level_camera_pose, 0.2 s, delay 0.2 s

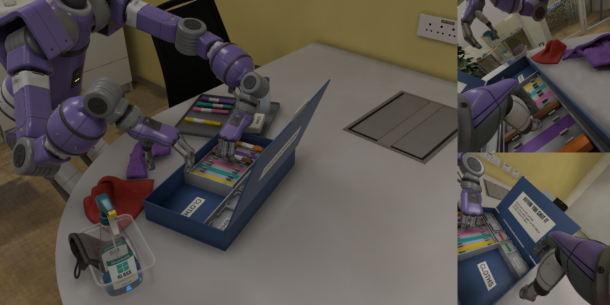R -168 635 899, 8 100 -1, 99 -8 -6, 72, tips 15 3 124, 21 90 126, 4 91 125, -13 91 121. L -35 801 1175, -7 100 2, 57 3 82, 14, tips 15 -31 125, 21 -60 126, 4 -59 125, -13 -57 122. Base. Camera 847, -2 56 83, 100 4 0
R458659475508600499599492494072t500500500i500500500m500500500r500500500 L491700544493600502557503582014t500500500i500500500m500500500r500500500 B500500500

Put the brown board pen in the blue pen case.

L491700544493600502557503582020t500503500i500496500m500497500r500496500
